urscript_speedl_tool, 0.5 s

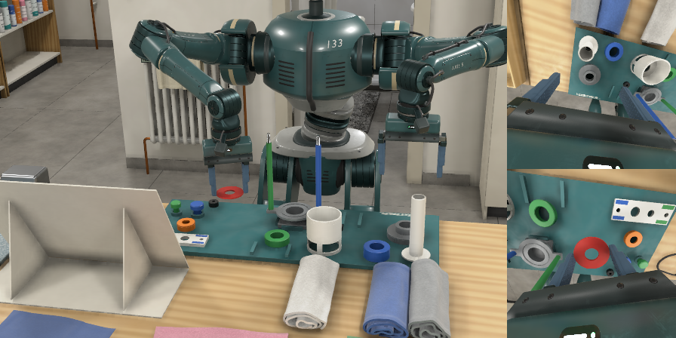R -86 765 1637, 0 100 0, -99 0 -12, 63. L 311 681 1519, 0 100 0, -98 0 22, 110. Base. Camera 886, -2 40 92, 100 4 0

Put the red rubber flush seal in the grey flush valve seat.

speedl(in_tool([0.074, -0.152, -0.108, 0.01, -0.01, -0.70]), a=5) # right
rq_move(131) # right
speedl(in_tool([0.000, 0.000, 0.000, 0.00, 0.00, 0.00]), a=5) # left
rq_move(0) # left
set_base([0.000, 0.000, 0.000])
